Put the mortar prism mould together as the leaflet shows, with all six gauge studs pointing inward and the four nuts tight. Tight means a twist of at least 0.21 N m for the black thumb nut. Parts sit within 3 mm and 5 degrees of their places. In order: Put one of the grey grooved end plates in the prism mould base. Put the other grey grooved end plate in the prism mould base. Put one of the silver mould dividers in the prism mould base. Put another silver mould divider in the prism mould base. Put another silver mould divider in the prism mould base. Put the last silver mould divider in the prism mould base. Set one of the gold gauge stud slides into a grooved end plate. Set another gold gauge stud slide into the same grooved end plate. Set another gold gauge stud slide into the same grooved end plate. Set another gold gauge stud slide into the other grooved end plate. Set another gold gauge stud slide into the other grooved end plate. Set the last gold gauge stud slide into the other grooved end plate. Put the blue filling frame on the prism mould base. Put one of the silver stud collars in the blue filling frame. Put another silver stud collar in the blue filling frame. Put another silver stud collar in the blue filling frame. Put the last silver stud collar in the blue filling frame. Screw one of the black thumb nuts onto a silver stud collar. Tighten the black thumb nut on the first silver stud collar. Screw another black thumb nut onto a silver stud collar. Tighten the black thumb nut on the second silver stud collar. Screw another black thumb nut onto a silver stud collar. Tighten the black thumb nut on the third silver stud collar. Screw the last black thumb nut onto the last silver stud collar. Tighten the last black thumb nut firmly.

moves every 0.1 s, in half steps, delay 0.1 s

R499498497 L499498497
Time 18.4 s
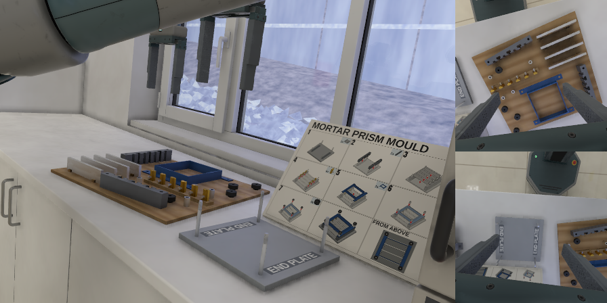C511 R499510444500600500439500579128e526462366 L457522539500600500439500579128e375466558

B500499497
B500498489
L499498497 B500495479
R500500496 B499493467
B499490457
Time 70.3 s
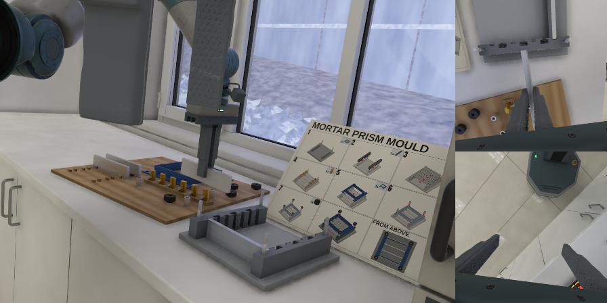C511 R492510307500600500522500598128e449462237 L498566483499600501429500429010e442442513

L637500389e646520427
L634504392497506497500e639518414
L620512403497504497500e623520416
L597522419497504497500
L564528448
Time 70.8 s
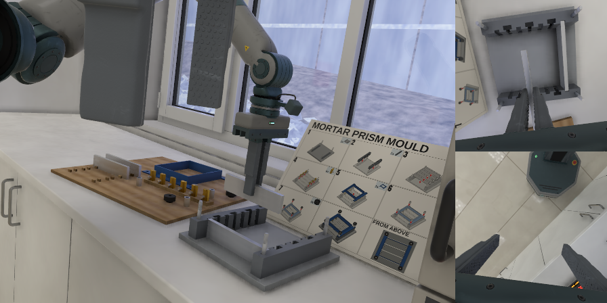C511 R492510307500600500522500598128e449462237 L525567462499600501427500432010e470446498

L532530473
L512520492
hold
hold
L498496499
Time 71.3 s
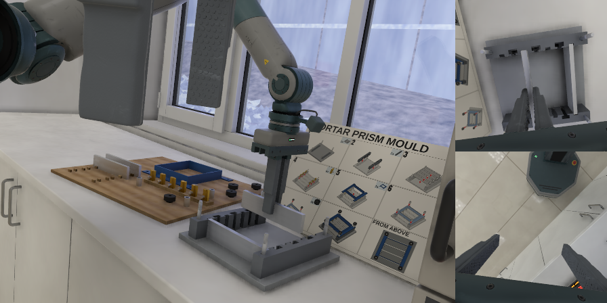C511 R492510307500600500522500598128e449462237 L533573455500600500426500433010e480449492

hold
hold
hold
hold
L496498498
L498504499
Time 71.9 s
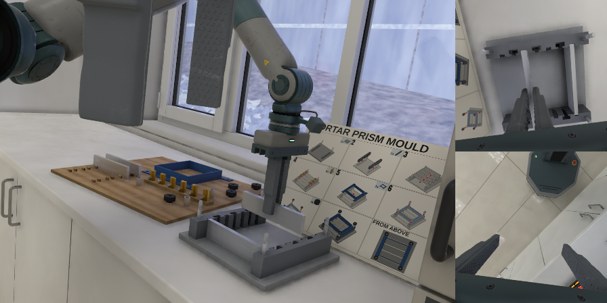C511 R492510307500600500522500598128e449462237 L533574455500600500426500433010e480450492

L498508499
L498510499
L498508499
L496508498
hold
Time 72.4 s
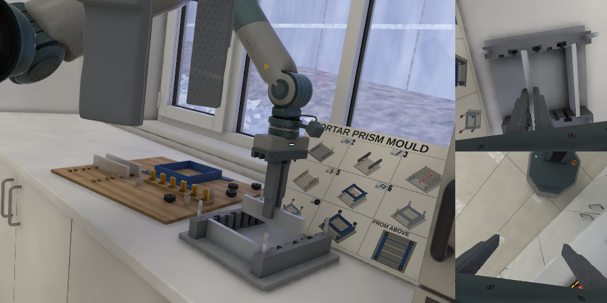C511 R492510307500600500522500598128e449462237 L533576455500600500426500433010e481451492

hold
hold
hold
L498506499
L498518499
L498534499
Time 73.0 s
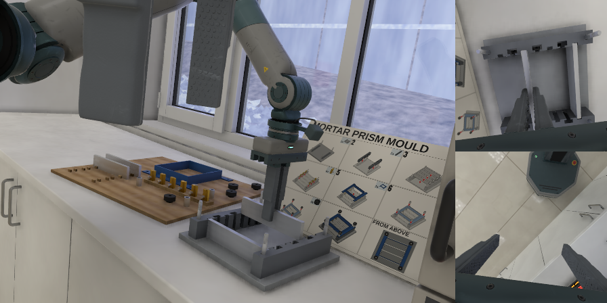C511 R492510307500600500522500598128e449462237 L533577455500600500426500433010e482451491

L498542499
L496538498
L496526498
L496512498
hold
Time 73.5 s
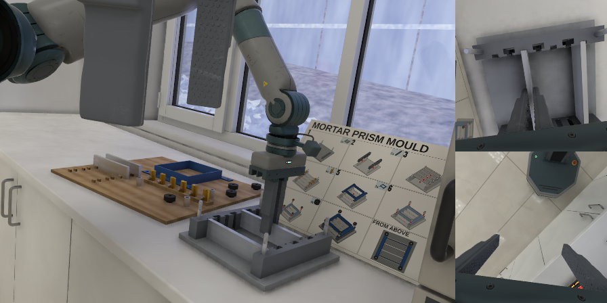C511 R492510307500600500522500598128e449462237 L533585455500600500426500433010e486455490

hold
hold
L498498499501500498510
L498498499501500498509
hold
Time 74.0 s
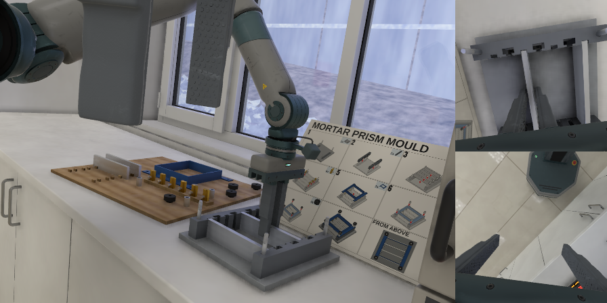C511 R492510307500600500522500598128e449462237 L534586455501600500426501433020e486456489

hold
L496496498
L496482498
L495462502
L481440513
L462430531500498500500
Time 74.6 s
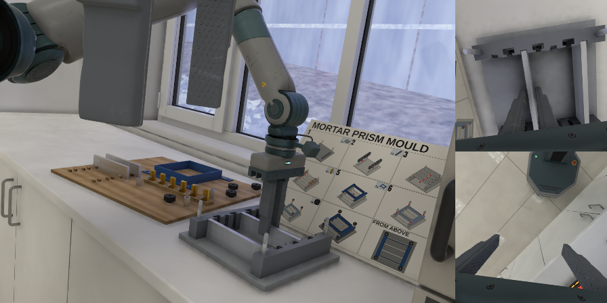C511 R492510307500600500522500598128e449462237 L533584455501600500426501433019e485454490

L430436560
L403452585500496500505
L381470604499494502500
L374482611499494502500
L370490614501494503500e366490575
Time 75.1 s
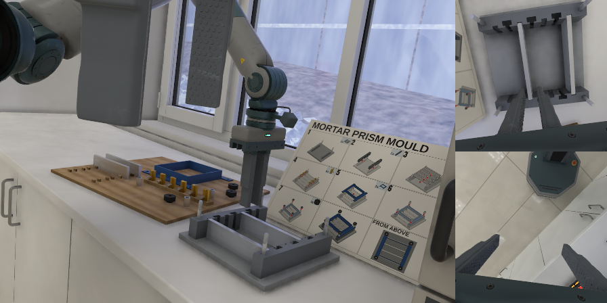C511 R492510307500600500522500598128e449462237 L520573467502600500427501431024e467448503

L370492614e369480554
L369494611504494502500e374468534
L368494613504494502500e377464523
L368496613502494501500e380462511
L367496617501494503500e385464502
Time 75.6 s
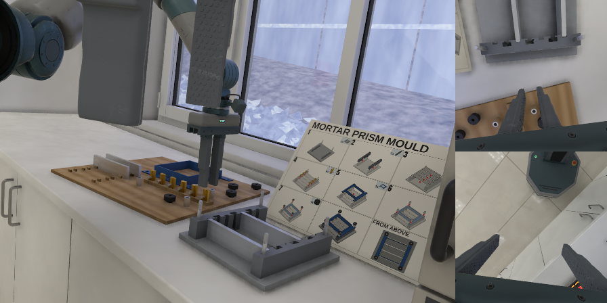C511 R492510307500600500522500598128e449463237 L495572490502600500430501429024e439445515

L368498618501494503500
L368498618503494503500
L368498618502494501500
L368498618502494501500
L368498619502494501500
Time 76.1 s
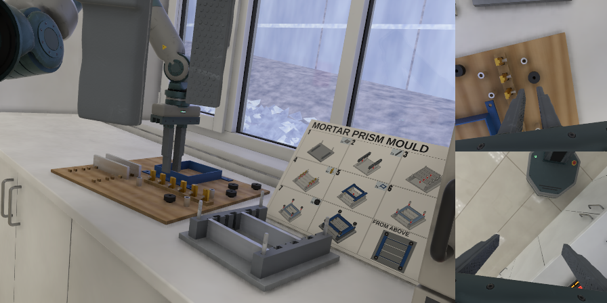C511 R492510307500600500522500598128e449463237 L470572512501600499433500426024e415439516

L367498617504494502500
L367500617504494502500
L367500617504494502500
L369502616501494503500
L373504613501494503500
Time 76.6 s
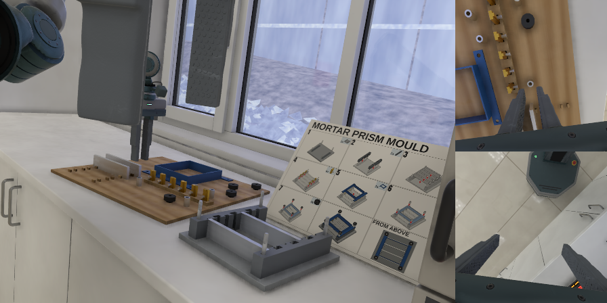C511 R492510307500600500522500598128e449463237 L444573535502600500436501423024e392441515

L385508601
L401514584502496501500
L431520558
L456522537
L478516519
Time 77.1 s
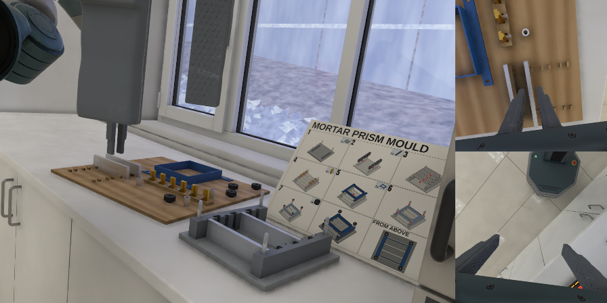C511 R492510307500600500522500598128e449463237 L423575554501600499438500422024e376448515

hold
hold
hold
hold
L498512499
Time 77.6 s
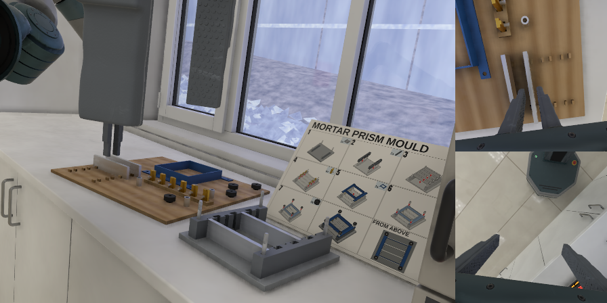C511 R492510307500600500522500598128e449463237 L421577557501600500438501421024e375450516

L498526499
L498542499
L497548501
L497544501
L498534499
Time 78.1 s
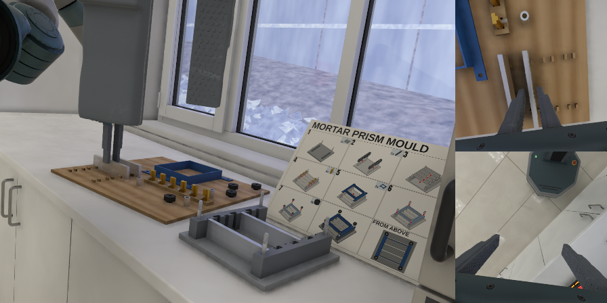C511 R492510307500600500522500598128e449463237 L421584557501600500438501421024e377453518

L498518499502500501500
hold
hold
L496498498500500500476
hold
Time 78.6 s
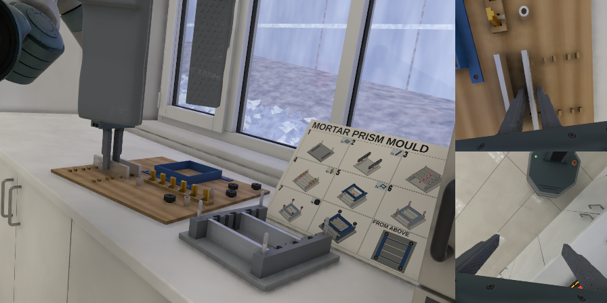C511 R492510307500600500522500598128e449463237 L421587557500600501438501421023e379455520

hold
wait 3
L498480499
L500460496
L510430487
L523410469
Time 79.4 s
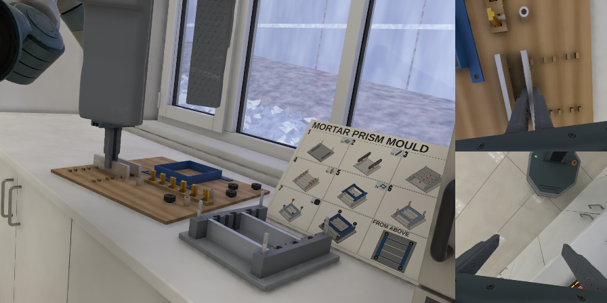C511 R492510308500600500522500598128e449463237 L421586557500600500438500421010e379454520

L553404438500502500500
L580418409500504500500
L602440389500506500500e561438478
L612460378500506500500
L616472373498506499500
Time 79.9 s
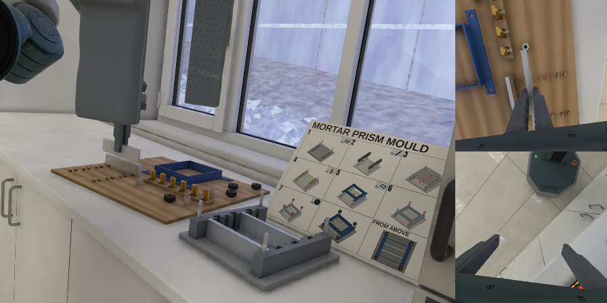C511 R492510307500600500522500598128e449463237 L432570545500600501437501422010e383441513

L616480369498506499500
L616484369498506499500
L617486367498506499500
L619488368499506497500
L619490368499506497500
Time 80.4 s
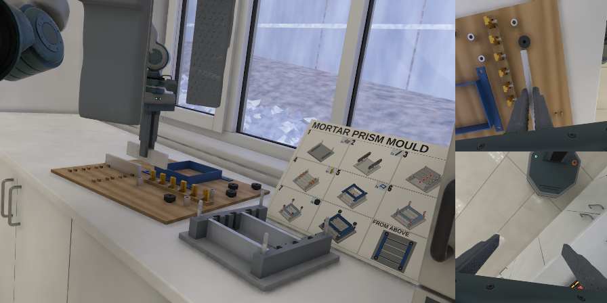C511 R492510307500600500522500598128e449463237 L455567520499600501434500425010e403433511

L619492368499506497500
L617494367
L619494368497506497500
L619496368497506497500e632516477
L620496368497506497500e639518467
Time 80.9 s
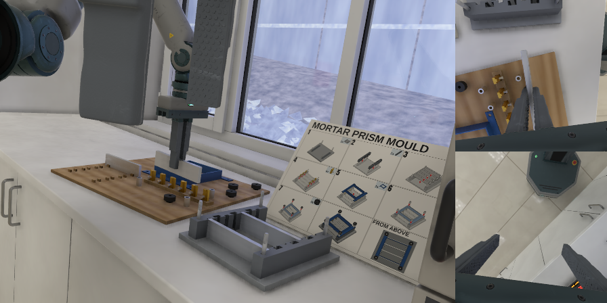C511 R492510307500600500522500598128e449462237 L479566495499600502431500427010e429431508

L619496368498506499500e642518455
L619498366498506499500e635536465
L619498368e629542460
L618500369497504497500e622556466
L615504375497504497500e619554456
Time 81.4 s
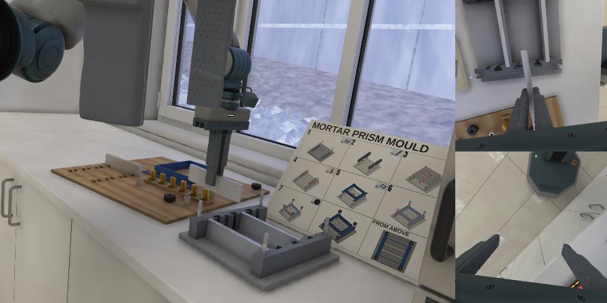C511 R492510307500600500522500598128e449462237 L503566469498600502428500431010e456436500

L603512387497504497500e611562461
L585522407e595556460
L555530439497502497500
L528532469
L510522489
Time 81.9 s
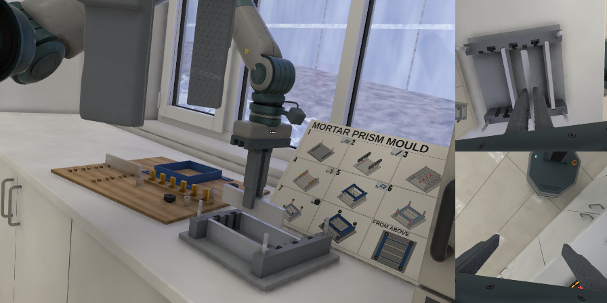C511 R492510307500600500522500598128e449462237 L523570448499600501426500432010e477446492

hold
hold
hold
hold
hold
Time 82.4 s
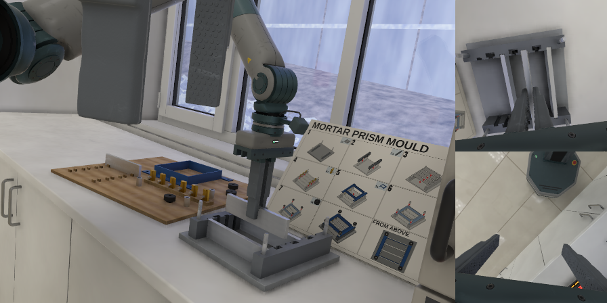C511 R492510307500600500522500598128e449462237 L524574447500600500426500433010e480448491

hold
hold
L498492499
hold
hold
L498494499
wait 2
L496498498
L496502498
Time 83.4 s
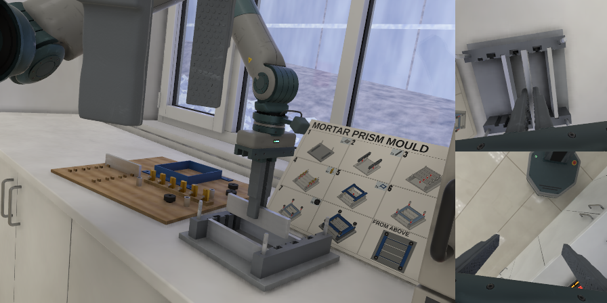C511 R492510307500600500522500598128e449462237 L524574447500600500426500433010e480448491

L496506498
L496508498
L496508498
L496508498
L496506498
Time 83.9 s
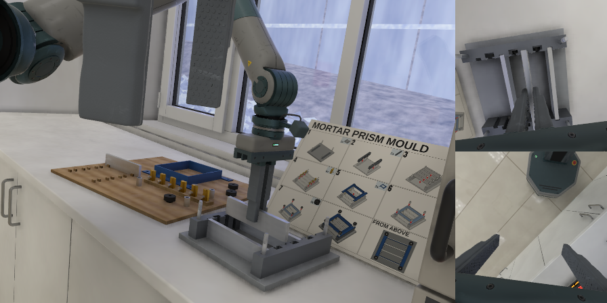C511 R492510307500600500522500598128e449462237 L524576447500600500426500433010e481449490

hold
hold
hold
hold
L498506499e508512502
L498518499e515528507
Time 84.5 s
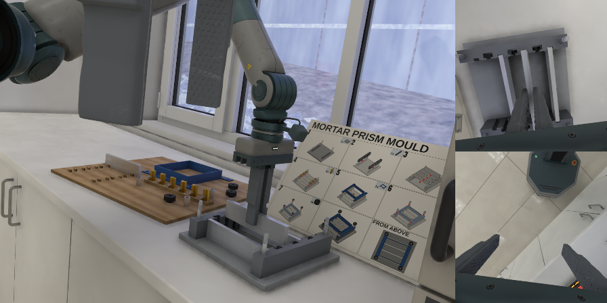C511 R492510307500600500522500598128e449462237 L524577447500600500426500433010e482449490

L497534501e519542511
L497542501e523546508
L498538499
L498528499
L498514499
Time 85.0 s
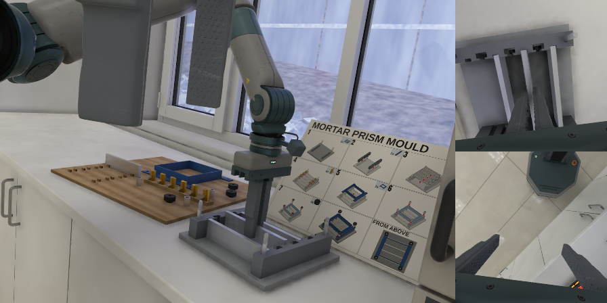C511 R492510307500600500522500598128e449462237 L524585447500600500426500433010e484456492

hold
hold
hold
L498498499501500498510
L497498501501500498509
